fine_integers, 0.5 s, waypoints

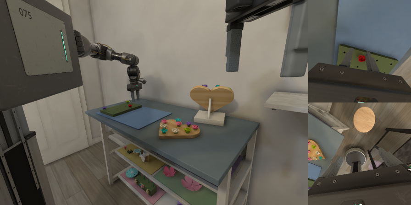R 574 -234 336, 0 0 -100, 0 -100 0, 110. L 307 608 93, 0 -1 -100, -65 -76 0, 38. Camera 411 -453 345, 3 97 -26, 100 -4 -5
57358,-23416,33576,-31412,-1,2,11000,30725,60830,9339,29446,-10803,88,3767

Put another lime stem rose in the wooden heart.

57383,-23420,33637,-31414,33,3,11000,22149,76323,7709,29707,-10339,-13,3767
